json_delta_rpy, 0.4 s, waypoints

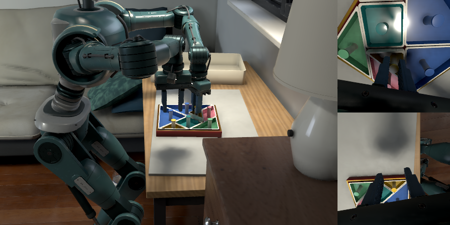R 320 -176 157, 0 0 -100, -98 -19 0, 40. L 407 19 69, 0 0 -100, -52 86 0, 17. Base. Camera 340 -1382 695, -2 91 -42, 100 3 1

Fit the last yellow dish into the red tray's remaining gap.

{"left": {"position": {"x": 0.0, "y": 0.0, "z": -8.8}, "grip": 0.01}, "base": {"forward": -0.2, "left": -0.1, "turn_left": 0.0}}
